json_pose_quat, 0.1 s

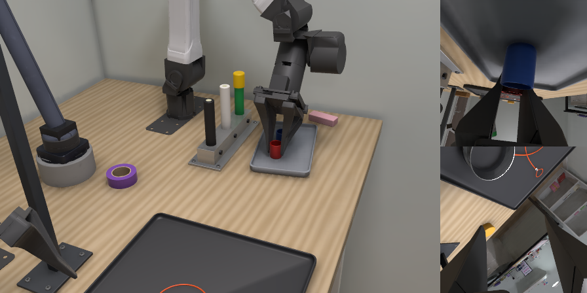R 303 -313 126, 68 20 -71, 27 82 50, 75. L 332 211 22, 5 -66 -75, 100 8 -1, 23. Camera 601 -482 458, -43 75 -50, 88 47 -4
{"right": {"position": [0.303, -0.313, 0.126], "rotation": [0.328, 0.224, 0.897, 0.194], "gripper": 0.075}, "left": {"position": [0.332, 0.211, 0.022], "rotation": [0.258, 0.632, 0.688, -0.245], "gripper": 0.023}}

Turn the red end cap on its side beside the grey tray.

{"left": {"position": [0.332, 0.209, 0.025], "rotation": [0.234, 0.643, 0.692, -0.231], "gripper": 0.013}}
